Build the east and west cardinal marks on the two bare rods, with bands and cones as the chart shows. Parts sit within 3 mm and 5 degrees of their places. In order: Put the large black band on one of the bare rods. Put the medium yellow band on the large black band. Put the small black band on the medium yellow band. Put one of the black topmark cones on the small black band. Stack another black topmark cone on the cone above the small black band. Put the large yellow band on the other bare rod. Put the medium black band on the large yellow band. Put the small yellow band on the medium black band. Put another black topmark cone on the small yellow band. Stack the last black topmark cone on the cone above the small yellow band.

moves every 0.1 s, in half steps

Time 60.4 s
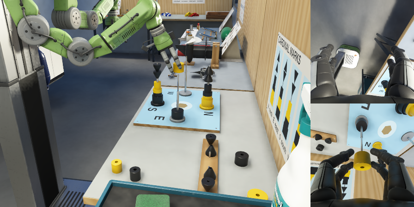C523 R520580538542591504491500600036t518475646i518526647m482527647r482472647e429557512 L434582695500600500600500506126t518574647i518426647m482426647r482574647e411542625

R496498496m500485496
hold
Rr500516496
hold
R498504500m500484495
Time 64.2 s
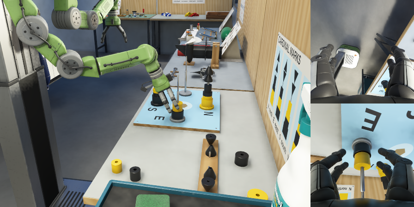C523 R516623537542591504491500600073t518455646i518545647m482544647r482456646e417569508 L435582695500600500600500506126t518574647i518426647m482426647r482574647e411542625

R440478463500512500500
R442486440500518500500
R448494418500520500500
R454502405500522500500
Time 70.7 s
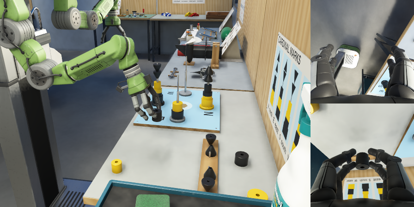C523 R498605480540591487530500595026t518479646i518521647m482523647r482477647e400573494 L434582695500600500600500506126t518574647i518426647m482426647r482574647e411543625

R533444588502478500500r500511497
R533446586502478500500
R535446586502476500500m500488496
R535444586500476498500r500512497
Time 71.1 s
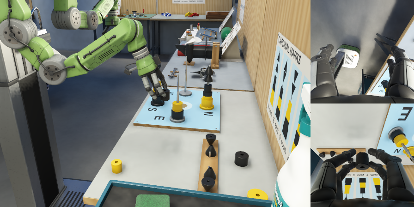C523 R505593500541591494514500599026t518479646i518521647m482523647r482477647e410569498 L434582695500600500600500506126t518574647i518426647m482426647r482574647e411543625

R533446588500478498500
R533450588502478500500m500488496
R535454588502476500500r500513496
R534462592502476500500m500487496
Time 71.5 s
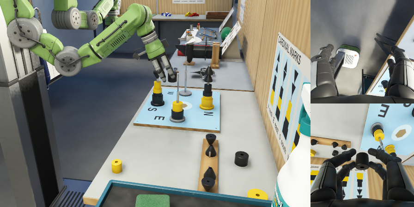C523 R512583517542591500500500600026t518479646i518521647m482522647r482477647e421563504 L434582695500600500600500506126t518574647i518426647m482426647r482574647e411543625

R533474590502476500500r500514496
R526490573502480498500
R517500550500486498500r500515496
R508500523
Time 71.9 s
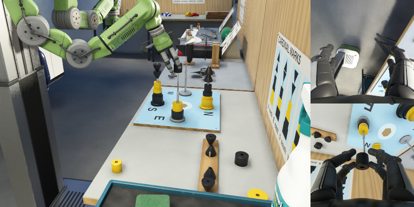C523 R519580536541591507483500599026t518479646i518521647m482522647r482477647e428558510 L434582695500600500600500506126t518574647i518426647m482426647r482574647e411542625

R500498504m500486496
Rr500515495
Rr500516495
hold
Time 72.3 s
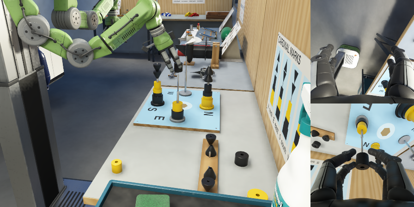C523 R520580537542591507482500598026t518479646i518521647m482523647r482477647e429558511 L434582695500600500600500506126t518574647i518426647m482426647r482574647e411542625

R498500498m500485495
R498502498r500516495
R498506498m500484495
R496512498r500517494
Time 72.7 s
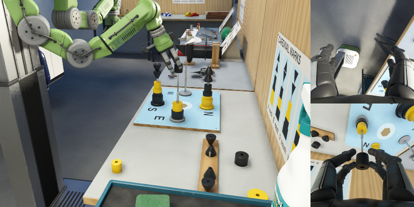C523 R520581537542591507482500598026t518479646i518521647m482523647r482477647e428559511 L434582695500600500600500506126t518574647i518426647m482426647r482574647e411542625

R496520498
R496532498
R498544498m500483494r500517494
R498554498
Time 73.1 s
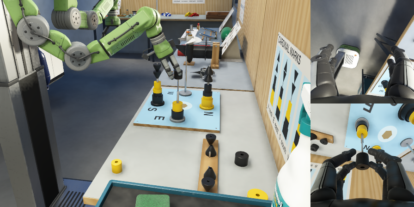C523 R520589537541591507482500598026t518479646i518521647m482523647r482478647e426561510 L434582695500600500600500506126t518574647i518426647m482426647r482574647e411542625

R498562500r500518494
R496564500m500482494
R496564498
R496568498
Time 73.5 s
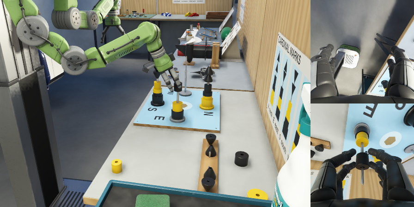C523 R520603537541591507482500598026t518479646i518521647m482523647r482478647e423565509 L434582695500600500600500506126t518574647i518426647m482426647r482574647e411542625

R498572498
R498562498m500481493r500519493
R498542498
R498522500
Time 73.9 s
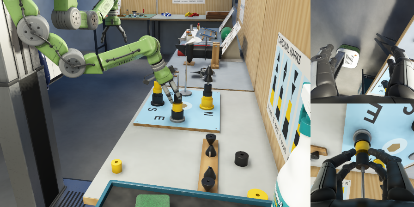C523 R520615537541591507482500598026t518479646i518521647m482523647r482478647e421567508 L434582695500600500600500506126t518574647i518426647m482426647r482574647e411542625

R496508500
Rm500480493
Rr500520493
Rt500498500i500501500m500481493r500518493
Rt500493500i500507500m500487494r500512494
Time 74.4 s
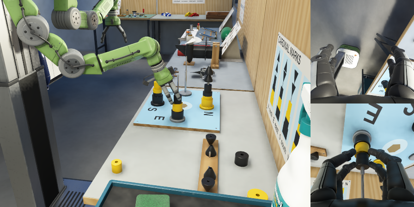C523 R520616537542591507482500598026t518479646i518521647m482523647r482478647e421567508 L434582695500600500600500506126t518574647i518426647m482426647r482574647e411542625

Rt500488500i500512500m500494496r500505496
Rt500484500i500517500m500502497r500498497
Rt500488500m500506498r500494498
Rm500508500r500492500
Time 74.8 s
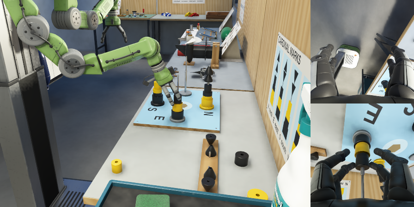C523 R520616537542591507482500598054t518465647i518534647m482524644r482476644e421567508 L434582695500600500600500506126t518574647i518426647m482426647r482574647e411542625

Rm500511501r500489501
Rm500511502r500489502
Rm500509502r500492502
hold
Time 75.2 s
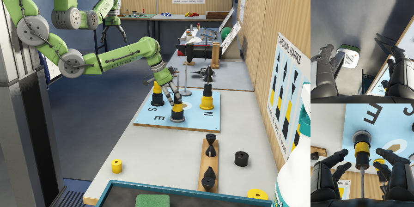C523 R519616537542591507482500598063t518461647i518539647m482537646r482463646e421567508 L434582695500600500600500506126t518574647i518426647m482426647r482574647e411542625

Rr500498501
R482490496
R461480492r500499500
R446480476502510500500
